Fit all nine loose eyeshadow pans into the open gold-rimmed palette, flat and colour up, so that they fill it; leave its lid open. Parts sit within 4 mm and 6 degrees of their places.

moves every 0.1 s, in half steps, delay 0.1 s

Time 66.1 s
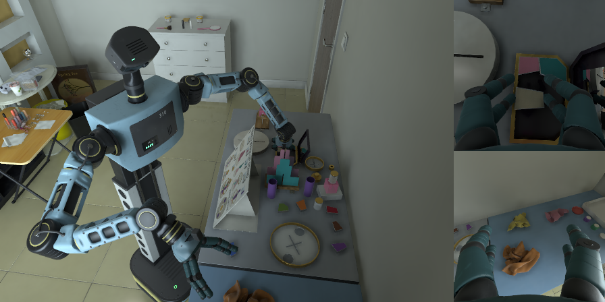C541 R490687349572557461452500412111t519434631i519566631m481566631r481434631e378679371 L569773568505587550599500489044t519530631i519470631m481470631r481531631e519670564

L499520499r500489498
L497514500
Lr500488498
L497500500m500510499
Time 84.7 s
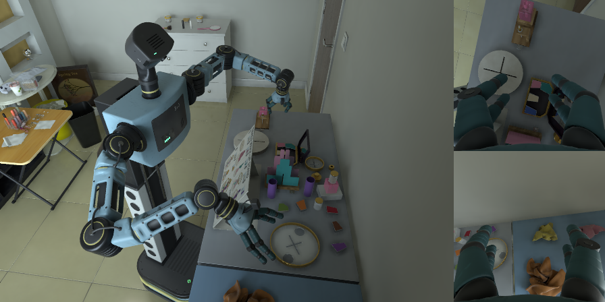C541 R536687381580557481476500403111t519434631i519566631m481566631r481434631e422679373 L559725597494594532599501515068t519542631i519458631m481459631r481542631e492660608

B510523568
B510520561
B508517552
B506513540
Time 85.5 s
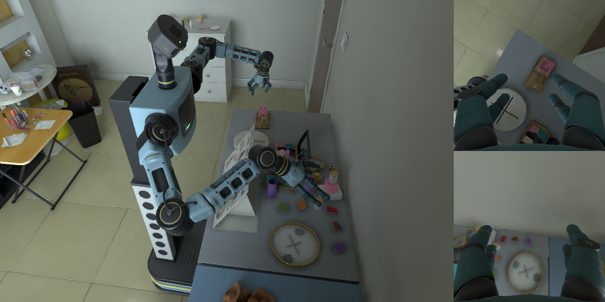C541 R570687421582557501501500400111t519434631i519566631m481566631r481434631e460679385 L539725636487594530592500539068t519542631i519458631m481459631r481542631e472660630

B505497529
L500502503 B507496541
B508495552
B509494561
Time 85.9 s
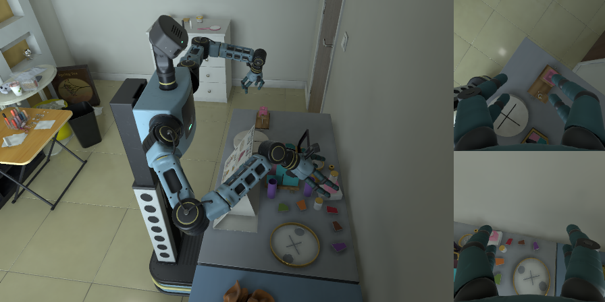C541 R581687435581557510512500401111t519434631i519566631m481566631r481434631e477679387 L527725645483594528587501549068t519542631i519458631m481459631r481542631e460660632

B511494568
B512494573
B512493575
B512493576
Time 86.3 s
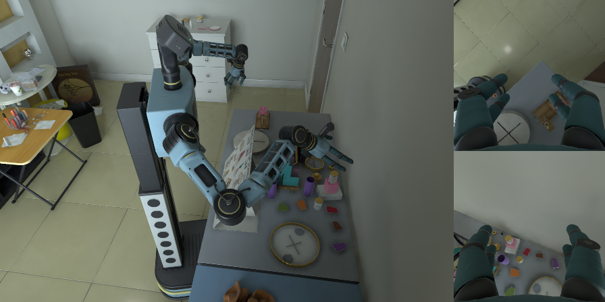C541 R600687470577557529536500407111t519434631i519566631m481566631r481434631e507679397 L496725661477594523573501569068t519542631i519458631m481459631r481542631e437660632

B512493575
B511494572
B510494566
B509495559
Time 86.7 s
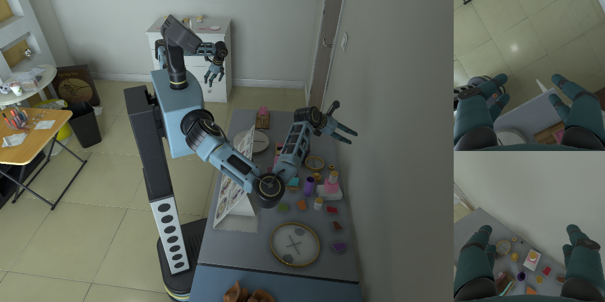C541 R607687500570557543553500415111t519434631i519566631m481566631r481434631e533679412 L469725667473594519559501581068t519542631i519458631m481459631r481542631e414660627

B508495550
B506496539
B504497528
B503499516
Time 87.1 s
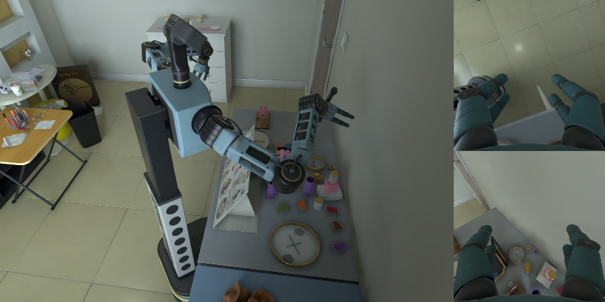C541 R610687520564557552563500422111t519434631i519566631m481566631r481434631e547679424 L452725668471595515548501588068t519542631i519458631m481459631r481542631e402660622

hold
hold
hold
hold
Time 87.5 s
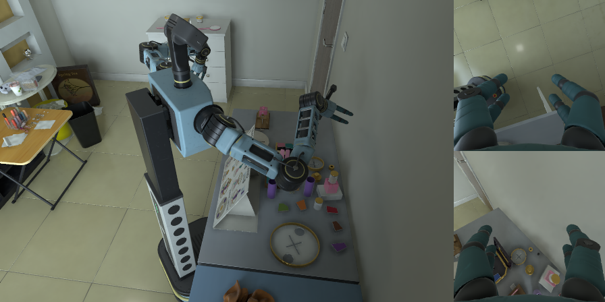C541 R610687521563557552564500423111t519434631i519566631m481566631r481434631e548679425 L450725669471595515547501588068t519542631i519458631m481459631r481542631e401660622

R497508480499506501500t500511500i500490500m500490500r500510500
R496520462497514503500t500512500i500488500m500488500r500512500
R494532441497522506500t500511500i500489500m500489500r500511500
R496540425496528507500t500511499i500490499m500490499r500510499
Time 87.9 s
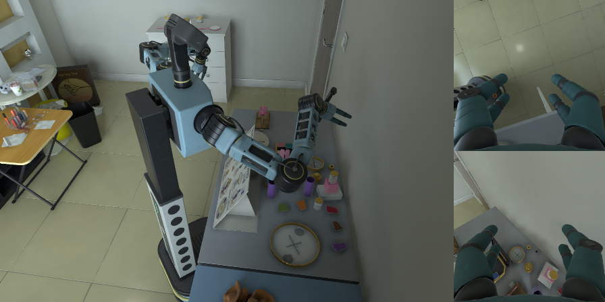C541 R609690516566559547558500418093t519446631i519555632m481555632r481445632e546679421 L450725669471594515547501588068t519542631i519458631m481459631r481542631e401660622

R497548412494534508500t500511500i500489500m500489500r500511500
R500552407494538508500t500511500i500489500m500489500r500511500
R501554405494540511500t500504500i500493500m500493500r500507500
R501554408496542513500t500516499i500476498m500476498r500525498
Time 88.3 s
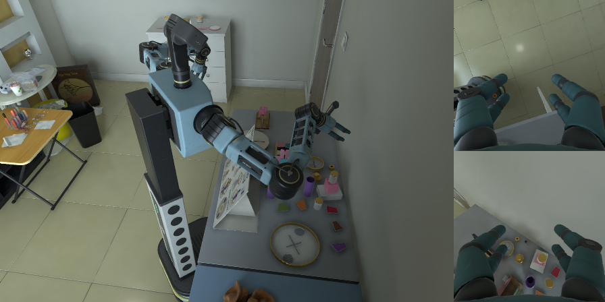C541 R609699499571564530538500408070t519457631i519544631m481544631r481456631e541675413 L450725668471594515547501588068t519542631i519458631m481459631r481542631e401660622

R501552414496542513500t500504500i500494500m500494500r500506500
R501552417497542511500t500516498i500476496m500476496r500524496
R500552421497542511500t500493500i500508500m500508500r500491500
R501552422499544513500i500510500m500510500
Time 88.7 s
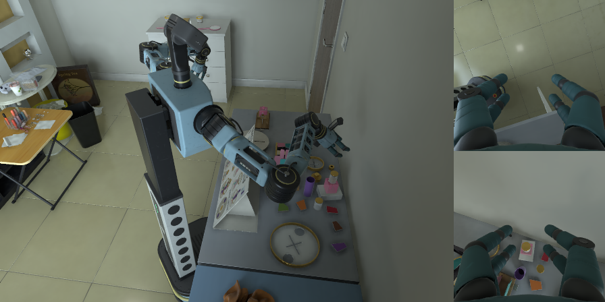C541 R610709484571569510513501401042t519469630i519527630m481527630r481473630e538673409 L450725669471594515547501588068t519542631i519458631m481459631r481542631e401660622

R501552425499544513500
R503554426499542513500
R501556428499542513500t500499500
R500556429501542513500
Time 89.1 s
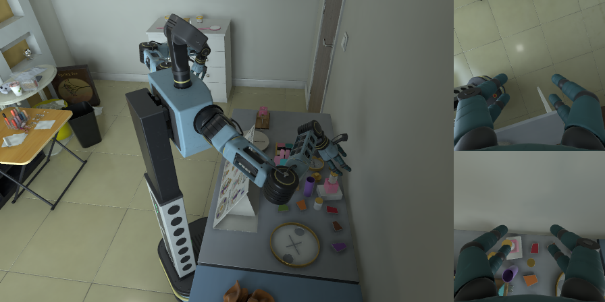C541 R611720468564576489483500402065t519459631i519541631m481541631r481459631e537674408 L450725669471594515547501588068t519542631i519458631m481459631r481542631e401660622

R500556432503542511500
R500558432503542511500
R500560432504542513500
R500562432506542511500
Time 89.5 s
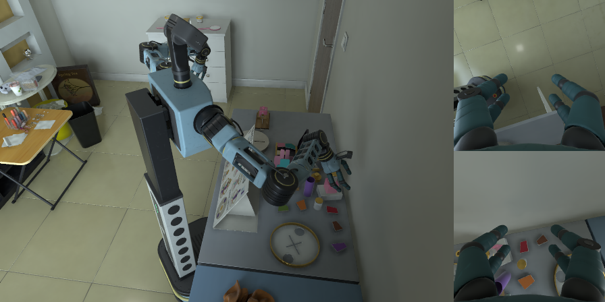C541 R611730457555580476460500408066t519459631i519541631m481541631r481459631e536675408 L450725668471594515547501588068t519542631i519458631m481459631r481542631e401660622

R500562432506542511500
R500564432504542510500
R500566432506542508500
R499568431507542510500
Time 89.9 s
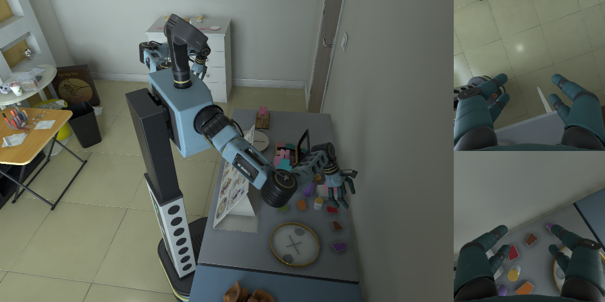C541 R611742445542584466437500422066t519459631i519541631m481541631r481459631e536679409 L450725668471594515547501588068t519542631i519458631m481459631r481542631e401660622

R499570431508542508500
R498574428508542508500
R497578426510542507500
R497580424508540506500
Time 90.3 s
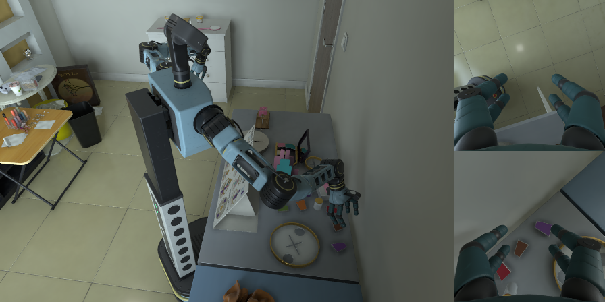C541 R610758430525589462417500444066t519459631i519541631m481541631r481459631e536683411 L450725668471594515547501588068t519542631i519458631m481459631r481542631e401660622

R497576429510536504500
R497570435507532504500
R497560452506526503500
R497550469504518501500
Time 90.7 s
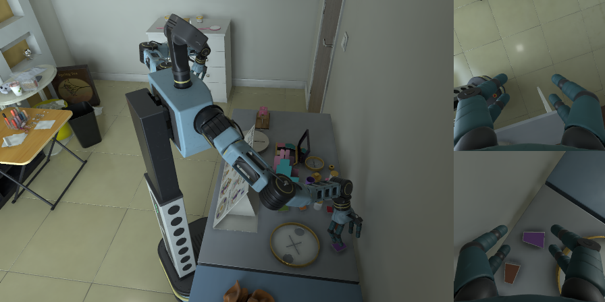C541 R610769420516591462408499460066t519459631i519541631m481541631r481459631e536688415 L450725668471594515547501588068t519542631i519458631m481459631r481542631e401660622

R499530484
hold
hold
hold
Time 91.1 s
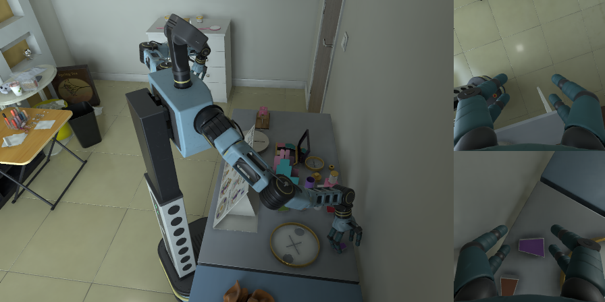C541 R610773418514591462407500464066t519459631i519541631m481541631r481459631e536690416 L450725668471594515547501588068t519542631i519458631m481459631r481542631e401660622

hold
hold
R501500499
hold
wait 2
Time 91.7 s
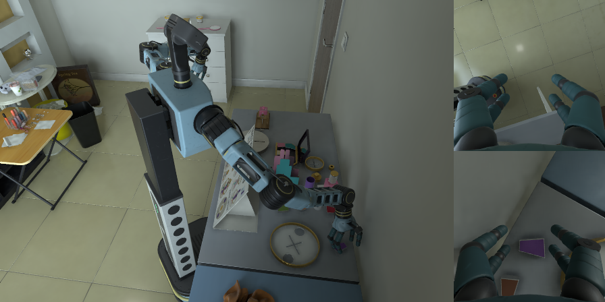C541 R610773418515591462407500464066t519459631i519541631m481541631r481459631e536690417 L450725668471594515547501588068t519542631i519458631m481459631r481542631e401660622

R493518499500502500500t500505500i500495500m500495500r500505500
R490536499
R492540500t500505500i500495500m500495500r500505500
R494530500t500505500i500495500m500495500r500505500
Rt500505500i500495500m500495500r500505500
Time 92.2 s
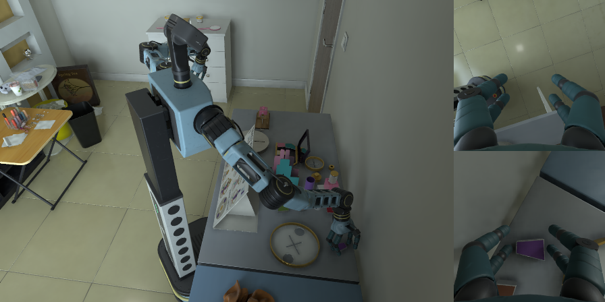C541 R609779418514591462406499465055t519465631i519536631m481536631r481464631e537693419 L450725668471594515547501588068t519542631i519458631m481459631r481542631e401660622

Rt500505499i500493499m500493499r500507499
Rt500514497i500478495m500478495r500522495
Rt500522494i500467489m500467489r500534489
Rt500497501i500504501m500500501r500501500
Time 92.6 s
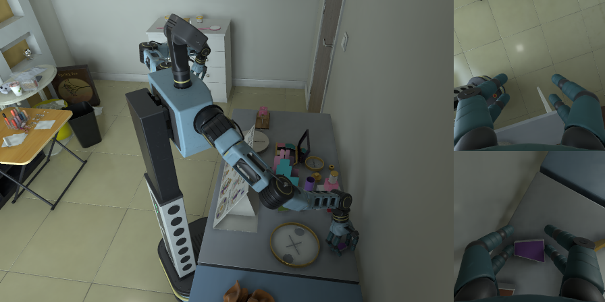C541 R609780418514591462407500465031t519475629i519522629m481531630r481468631e536694419 L450725668471594515547501588068t519542631i519458631m481459631r481542631e401660622

R499498499r500501501
hold
hold
hold
